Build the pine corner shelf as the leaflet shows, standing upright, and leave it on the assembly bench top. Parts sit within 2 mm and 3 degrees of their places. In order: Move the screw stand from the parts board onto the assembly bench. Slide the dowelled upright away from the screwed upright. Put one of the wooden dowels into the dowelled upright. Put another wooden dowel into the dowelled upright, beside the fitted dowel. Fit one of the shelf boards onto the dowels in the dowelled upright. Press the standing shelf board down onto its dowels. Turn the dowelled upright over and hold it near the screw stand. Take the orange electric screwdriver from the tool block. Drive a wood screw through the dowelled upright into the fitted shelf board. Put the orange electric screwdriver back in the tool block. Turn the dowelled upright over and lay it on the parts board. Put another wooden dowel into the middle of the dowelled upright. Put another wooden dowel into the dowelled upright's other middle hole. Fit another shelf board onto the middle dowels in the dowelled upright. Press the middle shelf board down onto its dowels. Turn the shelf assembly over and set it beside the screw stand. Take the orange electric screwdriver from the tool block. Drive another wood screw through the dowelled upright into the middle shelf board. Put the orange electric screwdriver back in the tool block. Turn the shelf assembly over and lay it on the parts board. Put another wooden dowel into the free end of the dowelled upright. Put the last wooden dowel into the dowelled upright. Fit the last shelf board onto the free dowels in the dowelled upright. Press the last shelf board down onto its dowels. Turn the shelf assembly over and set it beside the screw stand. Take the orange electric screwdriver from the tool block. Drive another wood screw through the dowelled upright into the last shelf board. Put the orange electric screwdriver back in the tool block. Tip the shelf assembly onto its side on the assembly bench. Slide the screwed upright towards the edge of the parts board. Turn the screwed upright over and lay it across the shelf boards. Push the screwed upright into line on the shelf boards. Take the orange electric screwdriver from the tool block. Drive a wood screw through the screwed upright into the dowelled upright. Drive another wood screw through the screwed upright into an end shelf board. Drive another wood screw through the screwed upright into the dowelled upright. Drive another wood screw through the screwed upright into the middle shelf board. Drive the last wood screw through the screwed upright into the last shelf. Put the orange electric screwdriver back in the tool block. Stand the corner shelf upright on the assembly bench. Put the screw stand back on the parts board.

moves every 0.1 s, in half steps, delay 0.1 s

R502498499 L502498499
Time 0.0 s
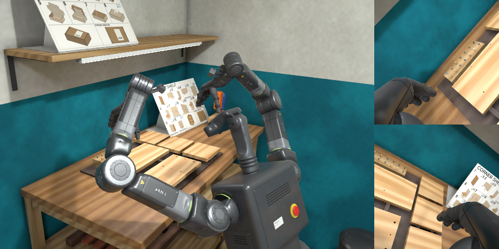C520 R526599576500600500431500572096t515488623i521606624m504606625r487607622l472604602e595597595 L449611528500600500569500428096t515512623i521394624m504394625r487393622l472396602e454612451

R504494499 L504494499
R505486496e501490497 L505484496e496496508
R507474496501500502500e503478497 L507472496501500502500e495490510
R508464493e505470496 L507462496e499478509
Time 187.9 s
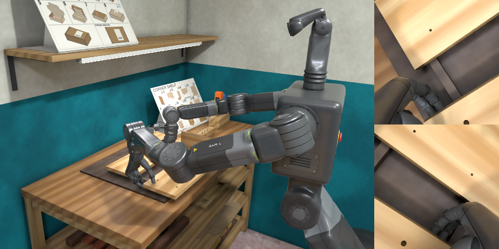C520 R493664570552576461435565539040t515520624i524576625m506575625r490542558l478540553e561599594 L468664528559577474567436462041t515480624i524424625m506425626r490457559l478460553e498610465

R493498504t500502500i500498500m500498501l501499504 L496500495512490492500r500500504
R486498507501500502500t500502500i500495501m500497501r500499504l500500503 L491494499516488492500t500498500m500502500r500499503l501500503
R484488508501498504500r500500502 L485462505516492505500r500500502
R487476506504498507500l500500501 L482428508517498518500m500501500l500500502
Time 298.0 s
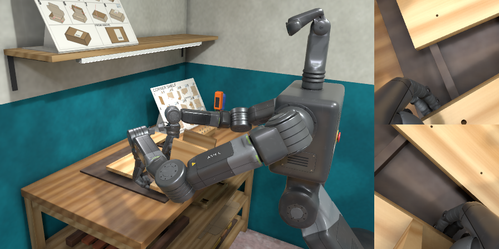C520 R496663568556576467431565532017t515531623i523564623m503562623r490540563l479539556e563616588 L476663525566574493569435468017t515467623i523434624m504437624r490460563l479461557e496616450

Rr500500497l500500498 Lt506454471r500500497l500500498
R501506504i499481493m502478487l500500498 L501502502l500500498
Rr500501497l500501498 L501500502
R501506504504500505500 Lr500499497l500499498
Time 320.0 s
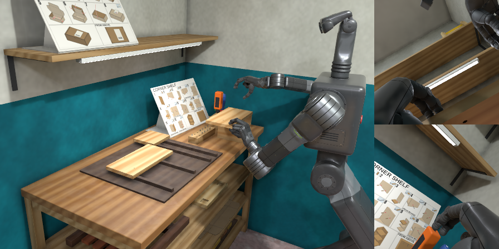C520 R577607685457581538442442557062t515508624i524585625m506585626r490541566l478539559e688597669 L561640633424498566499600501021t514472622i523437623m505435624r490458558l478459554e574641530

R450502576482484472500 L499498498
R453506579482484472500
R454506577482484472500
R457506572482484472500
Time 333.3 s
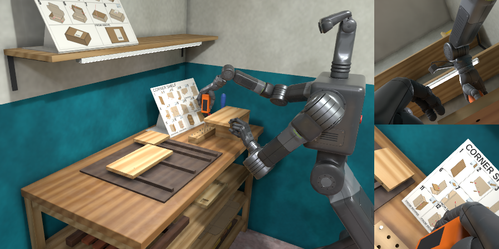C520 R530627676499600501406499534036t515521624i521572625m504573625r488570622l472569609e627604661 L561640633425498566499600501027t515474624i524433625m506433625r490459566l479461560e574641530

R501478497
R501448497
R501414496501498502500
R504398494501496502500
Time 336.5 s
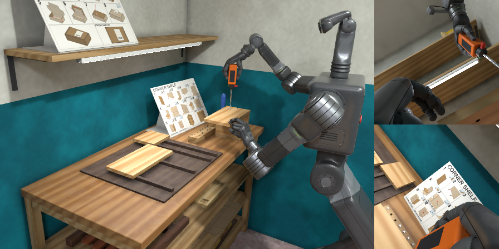C520 R564587679500600501401500517036t515521624i521572626m504573625r487569621l472569609e645590672 L561640633425498566499600501027t515474624i524433625m506433625r490459566l479461560e574641530

hold
hold
hold
hold
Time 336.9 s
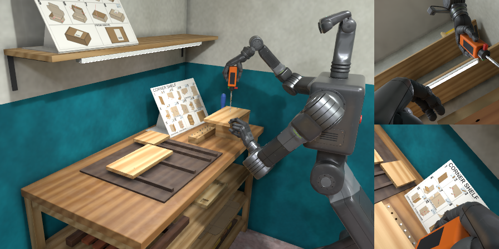C520 R564589679500600501401499517036t515521624i521572626m504573625r487569621l472569609e646591672 L561640633425498566499600501027t515474624i524433625m506433625r490459566l479461560e574641530

R501496497
R501500497
R501504497501502502500
R501506497
R501506497
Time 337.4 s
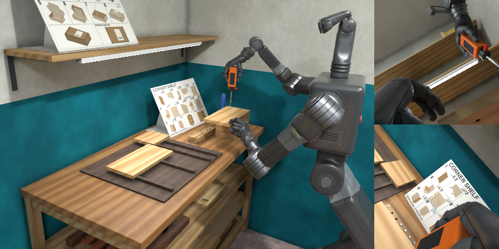C520 R564590679499600501402499518036t515521624i521572626m504573625r487569621l472569609e647592672 L561640633425498566499600501027t515474624i524433625m506433625r490459566l479461560e574641530

R501506496
R501506496
R501504497
R501506497
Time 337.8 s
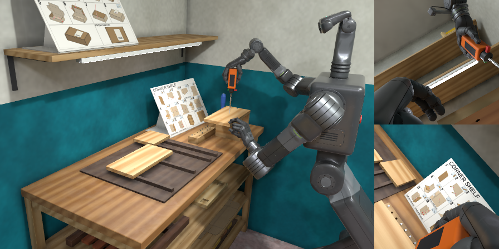C520 R564592679499600501402499518036t515521624i521572626m504573625r487569621l472569609e648593672 L561640633425498566499600501027t515474624i524433625m506433625r490459566l479461560e574641530

R501506497
R501506497t502525494r501497499
hold
hold
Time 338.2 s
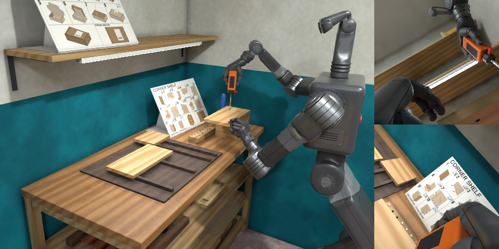C520 R564594679499600501402499518036t515521624i521572626m504573625r487569621l472569609e649594672 L561640633425498566499600501027t515474624i524433625m506433625r490459566l479461560e574641530

R501494496
hold
hold
hold
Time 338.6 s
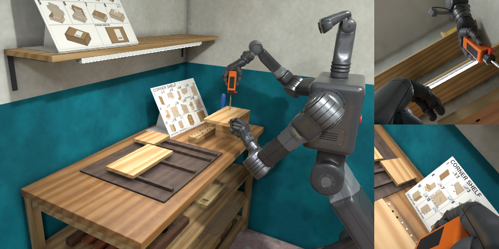C520 R564594679499600501402499518036t516521624i521572626m504573625r487569621l472569609e649594672 L561640633425498566499600501027t515474624i524433625m506433625r490459566l479461560e574641530

R501498496
R501504497
R501508497
R501512497
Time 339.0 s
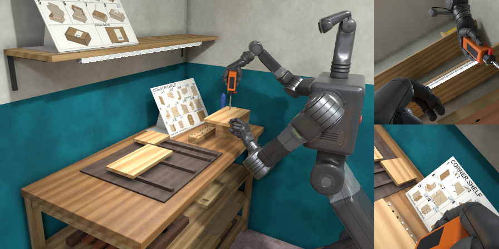C520 R564595679499600501402498518036t516521624i521572626m504573625r487569621l472569609e649595672 L561640633425498566499600501027t515474624i524433625m506433625r490459566l479461560e574641530

R501512497
R501514497
R499514498497500499500
hold
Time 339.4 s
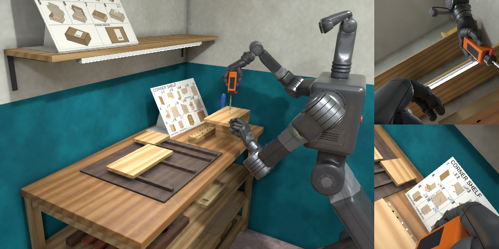C520 R564595679498600502402498518036t515521624i521572626m504573625r487570621l472569609e650595672 L561640633425498566499600501027t515474624i524433625m506433625r490459566l479461560e574641530

hold
hold
hold
R499514498t504525493
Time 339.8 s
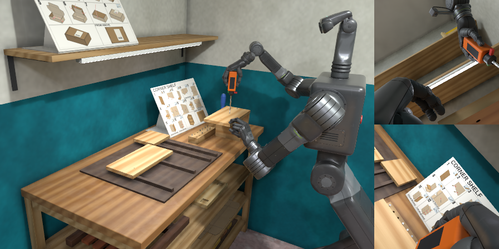C520 R564595679498600501402498518036t514521624i521572626m504573625r487570621l472569609e650595672 L561640633425498566499600501027t515474624i524433625m506433625r490459566l479461560e574641530

hold
hold
hold
hold
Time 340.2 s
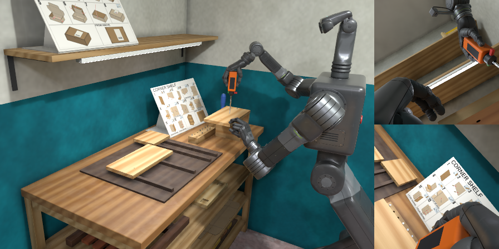C520 R564596679498600501402498518036t515521624i521572626m505573625r487570621l472569609e650595672 L561640633425498566499600501027t515474624i524433625m506433625r490459566l479461560e574641530

hold
R499514498
hold
hold
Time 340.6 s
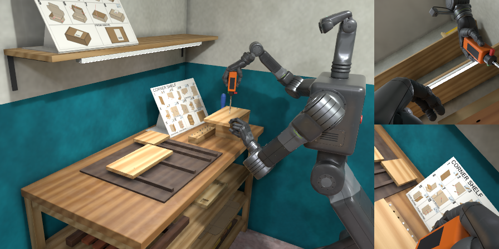C520 R564596679498600501402498517036t515521624i521572626m505573625r488570621l472569609e650595672 L561640633425498566499600501027t515474624i524433625m506433625r490459566l479461560e574641530

hold
hold
hold
R497514499
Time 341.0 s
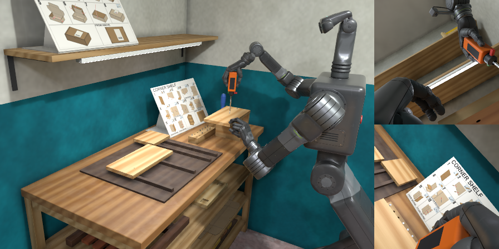C520 R564596679498600501402498517036t515521624i521572626m505573625r488570621l472569609e650595672 L561640633425498566499600501027t515474624i524433625m506433625r490459566l479461560e574641530

hold
hold
R500514500t505526493r501497500
hold
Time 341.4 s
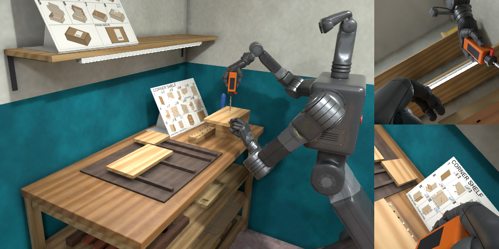C520 R564596679498600501402498517036t515521624i521572625m505573625r488570621l472569609e650596672 L561640633425498566499600501027t515474624i524433625m506433625r490459566l479461560e574641530

hold
hold
R499516498
R499520498
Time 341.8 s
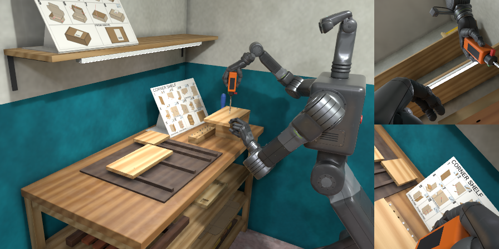C520 R564596679498600501402498517036t515521624i521572626m505573625r488570621l472569609e650596672 L561640633425498566499600501027t515474624i524433625m506433625r490459566l479461560e574641530

R499526498
R497530499
R497534499t503526493m500492498r500497499
R498536501
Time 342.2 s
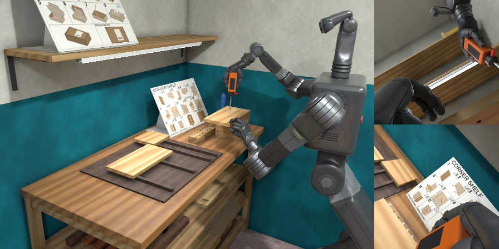C520 R564597679497600501402497517036t515521624i522572625m505573625r488570621l472569609e651596672 L562640633425498566499600501027t515474624i524433625m506433625r490459566l479461560e574641530

R498538501
R497538503
R497540503
hold
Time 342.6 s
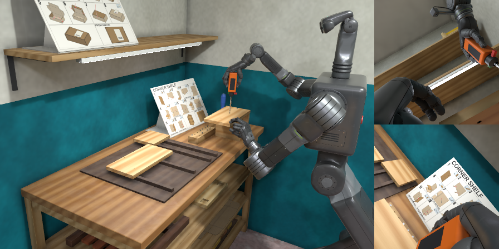C520 R565597678496600501402496517036t513521624i522571625m505573625r488570621l472569609e651596672 L562640633425498566499600501027t515474624i524433625m506433625r490459566l479461560e575641530

R496540501
R496540501
hold
R497540503
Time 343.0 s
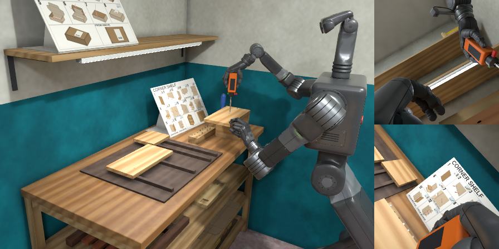C520 R564598678496600501402496517036t512521623i522571625m505573625r488571621l472569609e651597672 L562640633425498566499600501027t515474624i524433625m506433625r490459566l479461560e575641530

R497542503
hold
hold
R499540503
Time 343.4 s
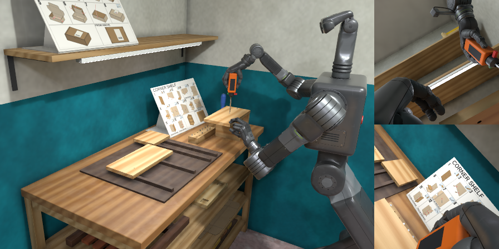C520 R564598678496600501401496517036t512521623i522571625m505573625r488571621l472569609e651597672 L562640633425498566499600501027t515474624i524433625m506433625r490459566l479461560e575641530

R499540503
R499542503t505526493r500497500
hold
hold
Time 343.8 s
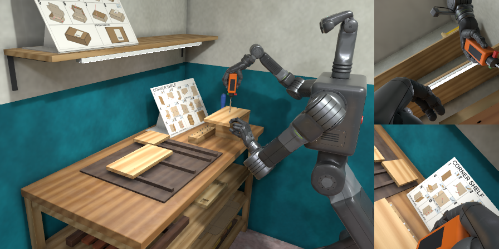C520 R564598678496600501401496517036t512521623i522571625m505573625r488571621l472569609e652597672 L562640633425498566499600501027t515474624i524433625m506433625r490459566l479461560e575641530

R497542503
hold
hold
R499542503
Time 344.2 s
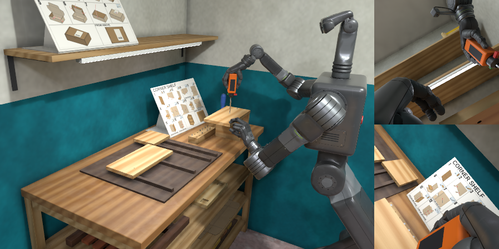C520 R564599678496600501401496517036t511521623i522571625m505574625r487571622l472569609e652597672 L562639633425498566499600501027t515474624i524433625m506433625r490459566l479461560e575641530

R499542503
hold
R499542503
hold
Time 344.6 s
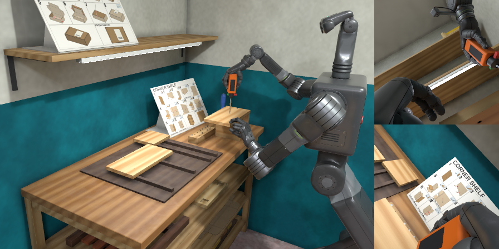C520 R564599678496600501401496516036t510521623i522571625m505574625r487571622l472569609e652597672 L562639633425498566499600501027t515474624i524433625m506433625r490459566l479461560e575641530

R499542504
hold
R497542503
R497542503
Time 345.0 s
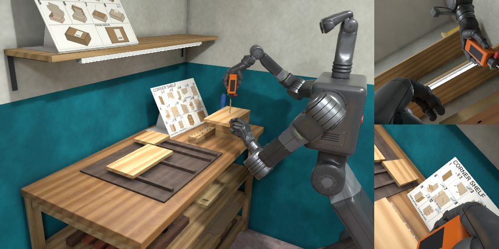C520 R564599678496600501401496516036t510521623i522571625m505574625r487571622l472569609e652598672 L562639633425498566499600501027t515474624i524433625m506433625r490459566l479461560e575641530

hold
R499542504
hold
R499542503
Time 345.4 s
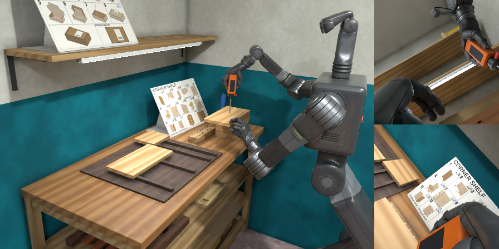C520 R564600678496600501401496516036t509521623i522571625m505574625r487571622l472569609e652598671 L562639633425498566499600501027t515474624i524433625m506433625r490459566l479461560e575641530

R499542503
hold
R499542504
R499542504
